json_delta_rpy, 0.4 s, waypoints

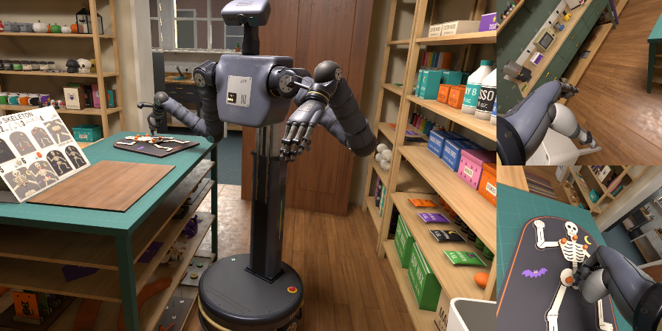R 93 -622 938, 0 0 -100, -27 -96 0, 0, tips 22 46 81, 17 48 125, 6 44 74, -10 40 66, -22 38 60. L 409 460 1126, 0 0 -100, -100 0 0, 96, tips 15 12 123, 21 -106 124, 4 -106 125, -13 -107 122, -28 -104 102. Base. Camera 1185 927 1382, -74 -60 -32, -64 77 3

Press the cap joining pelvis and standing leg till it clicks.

{"right": {"position": {"x": -0.4, "y": -0.1, "z": 0.2}, "rotation": {"roll": -0.1, "pitch": -0.1, "yaw": 17.8}, "thumb": {"thumb_x": -1.3, "thumb_y": -0.9, "thumb_z": -0.5}, "index": {"index_x": -0.2, "index_y": 0.1, "index_z": 0.0}, "middle": {"middle_x": 0.0, "middle_y": 0.0, "middle_z": -0.1}, "ring": {"ring_x": -0.1, "ring_y": -0.4, "ring_z": 0.1}, "little": {"little_x": 0.0, "little_y": 0.1, "little_z": 0.0}}, "left": {"position": {"x": 0.6, "y": 0.8, "z": 0.6}}, "base": {"forward": 0.0, "left": -0.2, "turn_left": 0.0}}
